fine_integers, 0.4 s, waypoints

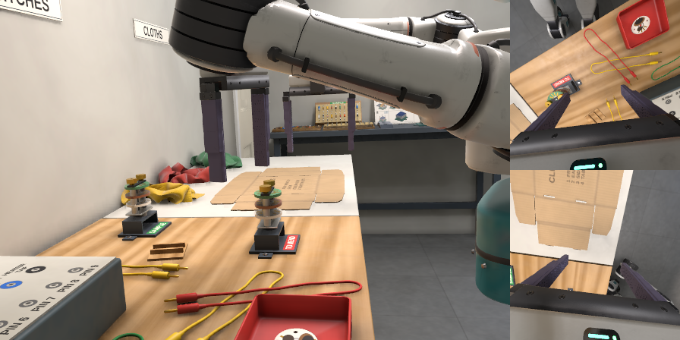R 528 -243 152, 0 0 -100, -91 -40 0, 128. L 461 161 175, 1 -1 -100, -9 100 -1, 124. Base. Camera 15 770 294, 56 -81 -17, -83 -56 -6
52801,-24317,15167,-26302,17117,-40,12774,46150,16086,17465,-1376,31331,-88,12430,0,0,0

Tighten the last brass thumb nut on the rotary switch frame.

52788,-24328,15182,-26297,17060,66,12800,45068,20000,18071,-4469,31057,-9,12800,-4,-7,-3
